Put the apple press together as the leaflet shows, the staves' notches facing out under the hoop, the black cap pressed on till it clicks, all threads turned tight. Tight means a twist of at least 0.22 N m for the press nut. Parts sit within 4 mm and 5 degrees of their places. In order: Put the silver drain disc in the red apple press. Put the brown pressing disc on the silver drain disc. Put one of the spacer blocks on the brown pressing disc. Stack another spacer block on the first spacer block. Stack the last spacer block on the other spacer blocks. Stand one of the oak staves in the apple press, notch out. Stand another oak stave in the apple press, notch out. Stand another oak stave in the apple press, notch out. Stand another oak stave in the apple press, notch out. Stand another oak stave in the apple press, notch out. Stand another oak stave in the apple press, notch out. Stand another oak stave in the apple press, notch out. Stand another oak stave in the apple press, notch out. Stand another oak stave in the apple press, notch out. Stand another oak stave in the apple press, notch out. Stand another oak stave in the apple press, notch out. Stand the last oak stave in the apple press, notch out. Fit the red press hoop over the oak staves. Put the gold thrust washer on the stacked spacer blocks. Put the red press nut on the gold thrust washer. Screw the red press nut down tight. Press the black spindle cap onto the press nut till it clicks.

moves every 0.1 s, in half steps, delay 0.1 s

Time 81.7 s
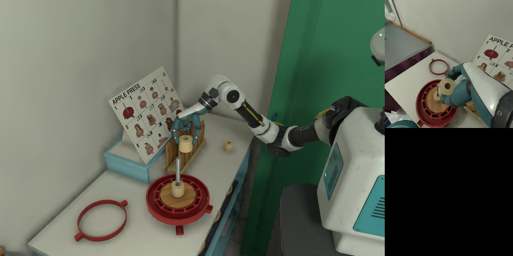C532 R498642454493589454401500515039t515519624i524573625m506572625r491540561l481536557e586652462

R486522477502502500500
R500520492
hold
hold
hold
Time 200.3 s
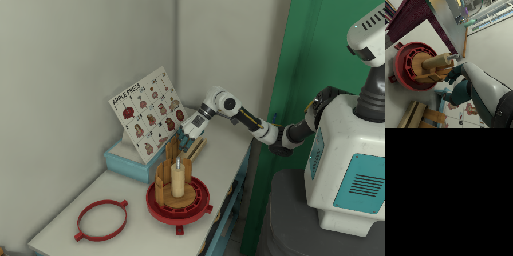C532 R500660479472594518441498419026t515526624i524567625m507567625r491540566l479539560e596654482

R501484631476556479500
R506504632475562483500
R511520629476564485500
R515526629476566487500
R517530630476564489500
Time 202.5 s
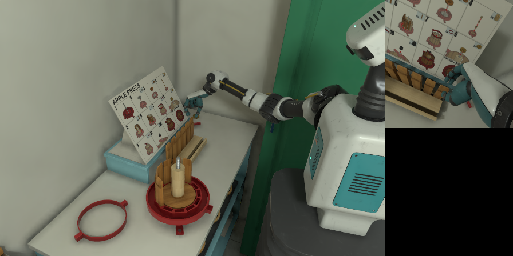C532 R507676558489596476409500542026t515526624i524567625m507567625r491540566l479539560e590633498

R508544491
R508548491
R508544489
R508530491
R510514492
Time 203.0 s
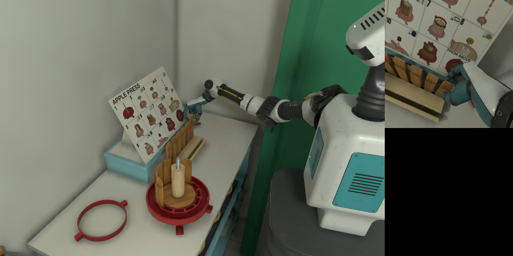C532 R506688558489597476409500541026t515526624i524567625m507567625r491540566l479539560e586636495

hold
hold
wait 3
R510494492
R510492492
hold
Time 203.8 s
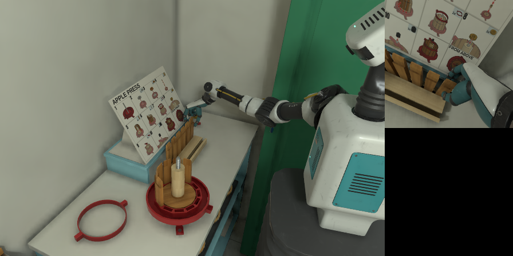C532 R506689558489597476409500541026t515526624i524567625m507567625r491540566l479539560e586636495

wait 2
R510496492t500505500i500495500m500496500
R509498494
R509498494502502500500i500495500m500496500
R510496492t500504500i500495500m500496500
Rt500504500i500495500m500496500
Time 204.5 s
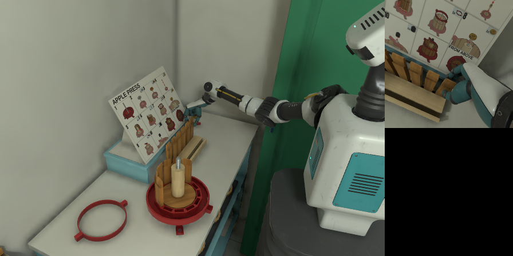C532 R506689558489597477409500542017t515531624i524562625m507563625r491540566l479539560e586636495

Ri500495500m500496500
Rt500504500i500495500m500495500
Rt500499500i500499500m500495500
Rm500498500
Rt500510497i499495498m499498498r500500499l500500499
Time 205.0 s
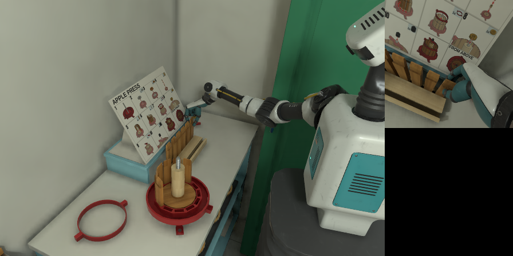C532 R507689558489597477409500542010t515533625i524557626m507558626r491540566l479539560e586636495

Rt501520494i498491497m499495497r500500497l500500497
Rt502525490i498488495m499491495
Rt503523491r500500497l501500497
Ri497487495m499490495r499500497l501501497
Rl502498500
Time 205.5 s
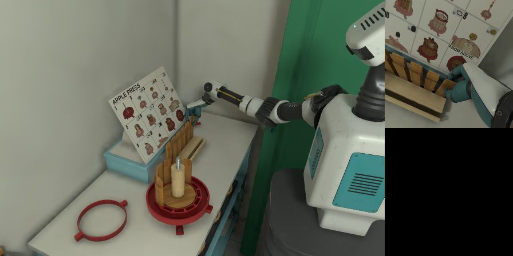C532 R507689558489597477409500542007t515536624i525557625m506558625r491540562l479539556e586636495

Rl502498500
hold
Rl501498501
hold
Rl501499501
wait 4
R509476494
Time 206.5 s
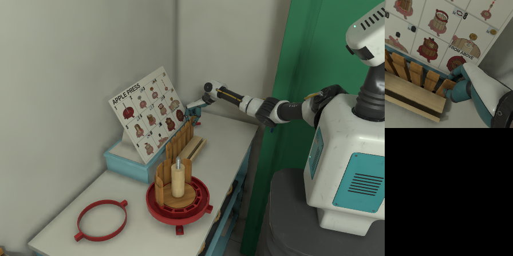C532 R507689558489597477409500542007t515536624i523557626m505558625r490540561l480536557e586636495

R509458494
R509440496502506500500
R511436496503512496500
R512416500504526489500
R510400502505540483500
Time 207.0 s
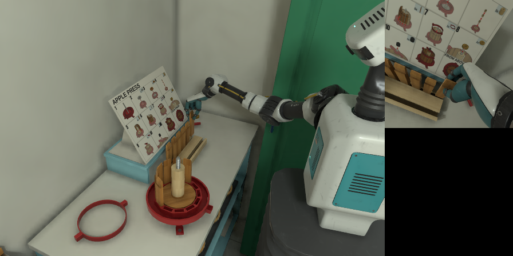C532 R507678558490597478411501546007t515536624i523557626m505558625r490540561l480536557e590635497

R492386498511556488500
R469384490513564496500
R450392474511570506500
R438398461507570514500
R440410451501566515500
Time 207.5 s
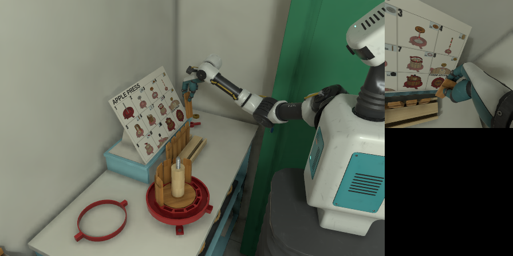C532 R498650555485598492450499587007t515536624i523557626m505558625r490540561l480536557e579637492

R449418447497558514500
R464436454494544509500
R480456467495530505500
R493478482497516504500
hold
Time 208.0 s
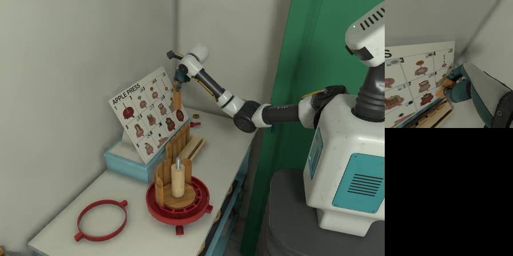C532 R489636547475597496482499598007t515536624i523557626m505558625r490540561l480536557e563634483

R505500497
hold
hold
hold
hold
R505500495
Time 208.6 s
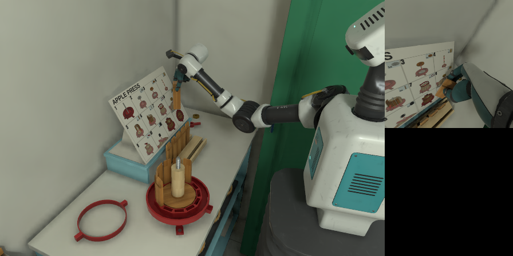C532 R488636547475597496482499598007t515536624i523557626m505558625r490540561l480536557e562634483

hold
hold
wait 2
B495504505
B487511513
B477518523
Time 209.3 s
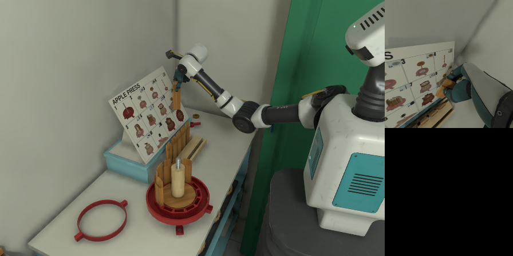C532 R487637545475597496481500598007t515536624i523557626m505558625r490540561l480536557e562634480

B467524533
B457530541
B453535545
B451538548
B450539549
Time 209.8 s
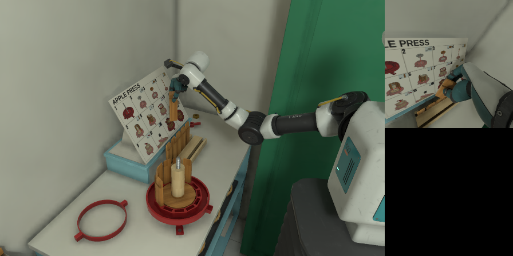C532 R485635510475596493469499595007t515536624i523557626m505558625r490540561l480536557e563635450

R488508500500500498500 B449538547
B450537544
B456532542
B463526537
R493506503 B472520529
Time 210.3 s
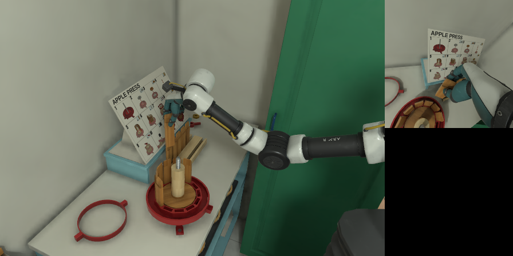C532 R485635469477597490456499590007t515536624i523557626m505558625r490540561l480536557e570633427

B482514520
B492508510
hold
hold
hold
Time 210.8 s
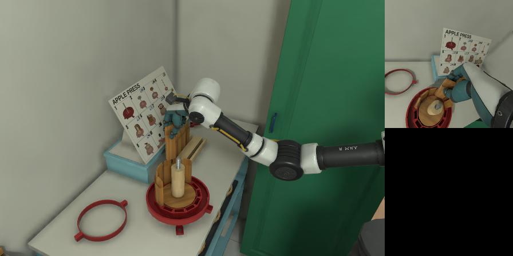C532 R485636454478597488450499587007t515536624i523557626m505558625r490540561l480536557e574632417

hold
hold
hold
hold
hold
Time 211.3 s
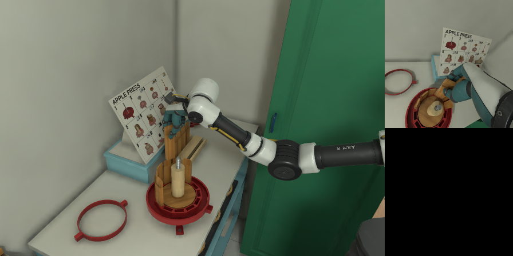C532 R485636454478597488450499587007t515536624i523557626m505558625r490540561l480536557e574633417

hold
hold
R491502482497510504500
R475504462492522509500
R458510437487536514500
